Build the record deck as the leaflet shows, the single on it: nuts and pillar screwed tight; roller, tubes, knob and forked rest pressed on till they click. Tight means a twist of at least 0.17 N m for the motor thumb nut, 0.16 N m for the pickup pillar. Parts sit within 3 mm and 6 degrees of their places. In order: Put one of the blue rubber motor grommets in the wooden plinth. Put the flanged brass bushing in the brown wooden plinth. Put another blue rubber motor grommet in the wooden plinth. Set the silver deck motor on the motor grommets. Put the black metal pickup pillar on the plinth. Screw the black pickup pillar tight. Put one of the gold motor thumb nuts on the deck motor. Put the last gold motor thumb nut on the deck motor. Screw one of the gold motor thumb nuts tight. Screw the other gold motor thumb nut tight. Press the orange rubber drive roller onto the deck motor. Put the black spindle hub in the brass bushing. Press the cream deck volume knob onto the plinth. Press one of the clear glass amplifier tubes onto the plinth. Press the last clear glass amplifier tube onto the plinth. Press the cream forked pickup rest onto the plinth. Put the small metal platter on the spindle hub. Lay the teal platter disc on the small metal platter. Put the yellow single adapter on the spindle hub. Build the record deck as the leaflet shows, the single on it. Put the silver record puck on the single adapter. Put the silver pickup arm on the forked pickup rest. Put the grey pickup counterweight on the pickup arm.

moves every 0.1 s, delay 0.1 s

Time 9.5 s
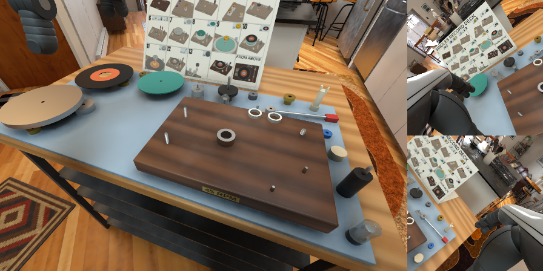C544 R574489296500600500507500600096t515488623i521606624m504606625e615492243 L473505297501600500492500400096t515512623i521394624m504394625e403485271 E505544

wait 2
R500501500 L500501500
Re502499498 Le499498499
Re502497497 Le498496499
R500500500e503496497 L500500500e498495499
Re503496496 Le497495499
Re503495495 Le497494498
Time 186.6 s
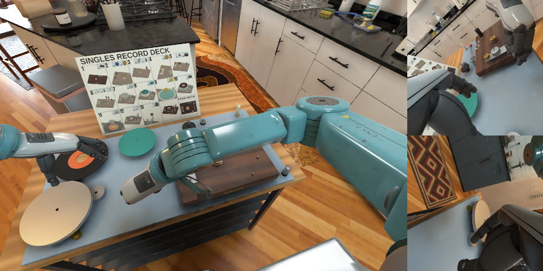C549 R455605297474587542416500446020t515522625i515570626m506543575e551564317 L422592308500600500426500432096t515510623i524397625m506396626e375562231 E482549

R453511475505490504500
R453512476505490504500
R453514476505491505500e458507483
R455516476505492505500e462512478
R460517479504492505500e469518475
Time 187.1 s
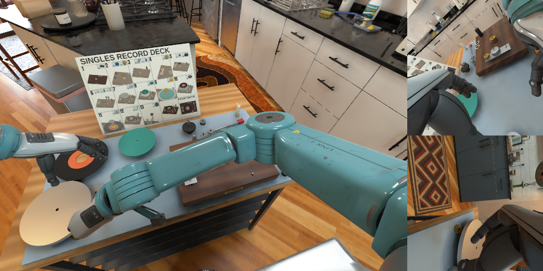C549 R429612284461581544426500433020t515522625i515570626m506543575e528569308 L422592308500600500426500432096t515510623i524397625m506396626e375562231 E482549

R466519483503493504500e476521474
R477519489502495503500e485520477
R487517494e493514484
R495511498501499501500
hold
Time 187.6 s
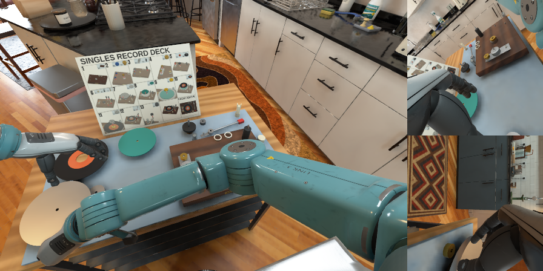C549 R415620277453577543432500427020t515522625i515570626m506543575e520577298 L422592308500600500426500432096t515510623i524397625m506396626e375562231 E482549

hold
hold
R500509501
R500518501e503512492
R501520501499500500500e504516488
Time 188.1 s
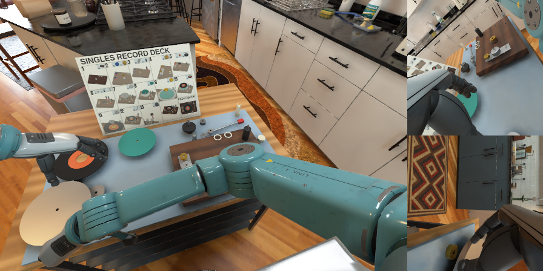C549 R415623277452576544432500426020t515522625i515570626m506543575e520579297 L422592308500600500426500432096t515510623i524397625m506396626e375562231 E482549

R500517501t500504500i500496500e503512491
R497511504t500506500i500494500e498503495
R494505506t500506500i500494500
R495501505t500505500i500494500
Rt500505500
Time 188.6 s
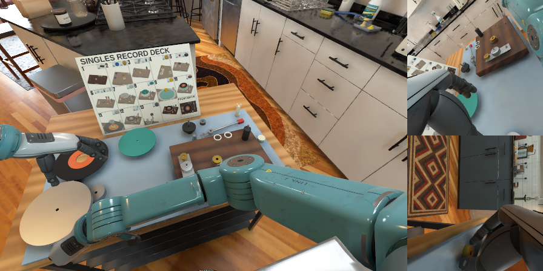C549 R414630279452577543432499426012t515528625i515565626m506543575e520581294 L422592308500600500426500432096t515510623i524397625m506396626e375562231 E482549

R500501501t501503499i501496499
Rt501508498i501490497m500500498
Rt502513496i503485495m500500497
Rt502514496i503485495m500500497
R501501501t502513496i502488496m500500497
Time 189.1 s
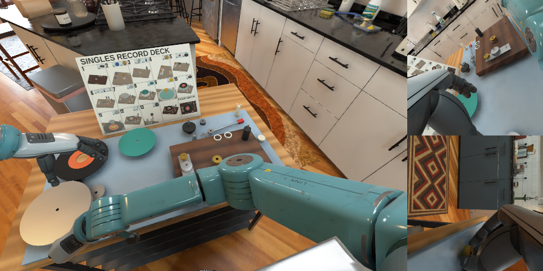C549 R413630279452577543432499426006t515531624i516560625m506544573e520581294 L422593308500600500426500432096t515510623i524397625m506396626e375562231 E482549

R505500501t500503499i500499500m500500497
R511500503t500497501i499503501m500500497
R519500506t499493503i498509503m500500504
R524500508i498509503m500500502
R525500508i498508503m500500502
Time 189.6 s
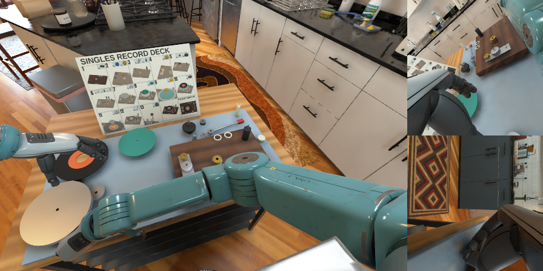C549 R420630281452577543432499426000t515535624i516558624m506543571e527583298 L422592308500600500426500432096t515510623i524397625m506396626e375562231 E482549

R522501507t500498501i499505501m500500502
R517501505t500499500
R510501503m500500502
R504501501i500499500
hold
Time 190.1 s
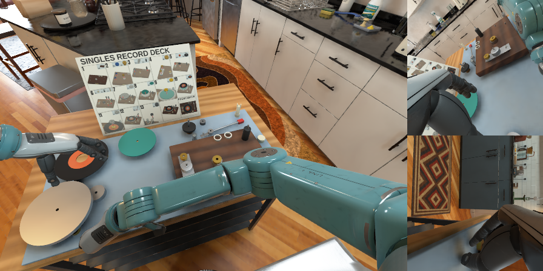C549 R428630283452577543432499426007t515532624i515565626m506544574e535583301 L422593308500600500426500432096t515510623i524397625m506396626e375562231 E482549

R500500500t500499500i500499499
R500493500t500493500i500505499
R500483500t500490500i500509499
R499469500i500508500
R499459500i500503500
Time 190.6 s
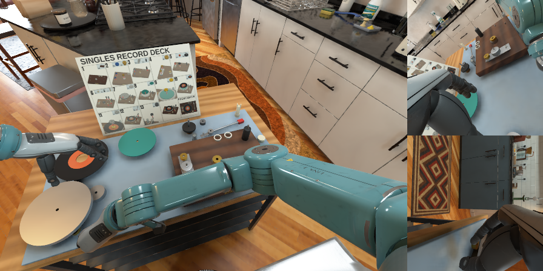C549 R429622283452577543432499426019t515524624i515571625m506544574e534581303 L422592308500600500426500432096t515510623i524397625m506396626e375562231 E482549

R499454500
R500454500
R500459500
R500466500
R499479500
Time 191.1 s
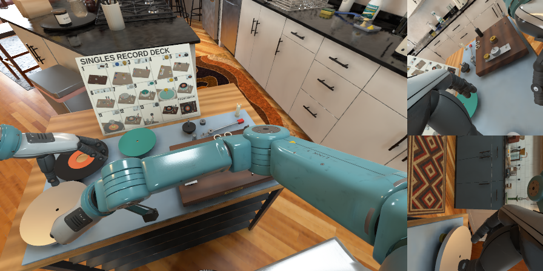C549 R429600283453577543432500426020t515522624i515571625m506544574e532571309 L422593308500600500426500432096t515510623i524397625m506396626e375562231 E482549

R500492500
R500498500
hold
hold
B499505496
B498515485
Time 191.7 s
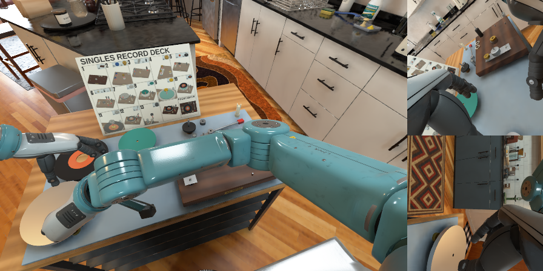C549 R429598283452577543432499426020t515522624i515571625m506544574e531570309 L422592308500600500426500432096t515510623i524397625m506396626e374562231 E482549

B496529472
B494542461
B493551453
B493557447
B493559445
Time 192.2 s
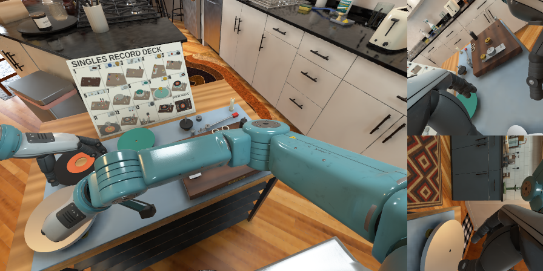C549 R429598283452577543432499426020t515522624i515571625m506544574e530570307 L422592308500600500426500432096t515510623i524397625m506396626e372562232 E482549

B493557446
B493553450
B494545457
B495534467
B497521480
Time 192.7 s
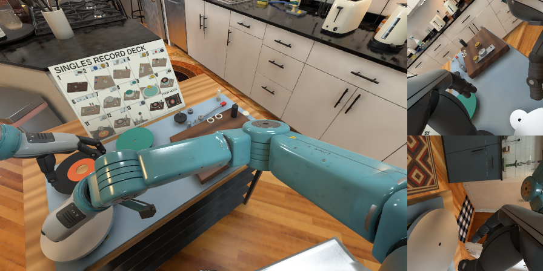C549 R429598283453577543432500426020t515522624i515571625m506544574e531570309 L422593308500600500426500432096t515510623i524397625m506396626e374562232 E482549

B499508492
hold
R501500501
hold
hold
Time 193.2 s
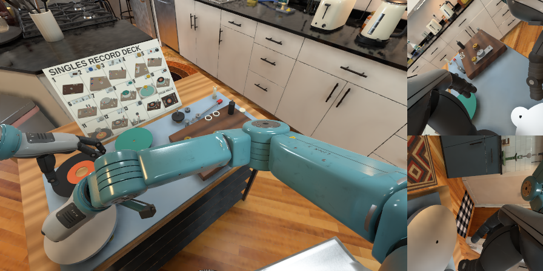C549 R428598283452577543432499426020t515522624i515571625m506544574e531570309 L422592308500600500426500432096t515510623i524397625m506396626e374562231 E482549

hold
hold
hold
Rt500496501i499505501
Rt500486502i499516502
Rt501475501i500527500
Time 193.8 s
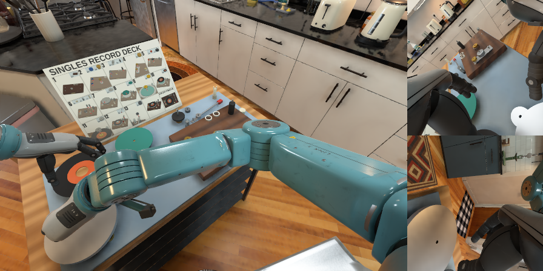C549 R428598283453577543432499426029t514517626i514578627m506544574e531570309 L422593308500600500426500432096t515510623i524397625m506396626e375562231 E482549

Rt501472498i501526497
Rt500480496i501517496
hold
hold
Rt500498500i500501500
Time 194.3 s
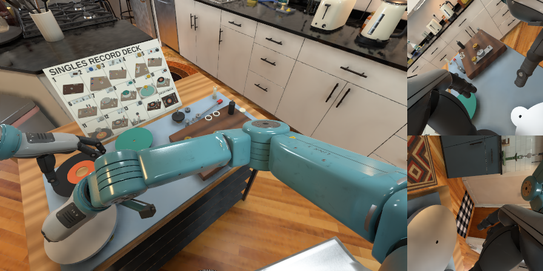C549 R428598283453577543432499426071t515489623i515605623m506544574e531570309 L422593308500600500426500432096t515510623i524397625m506396626e375562231 E482549

hold
hold
Lm500501500
Lt500501500i498498499m499518498
Li495497499m499548482
Lt500501500i493497499m500552462
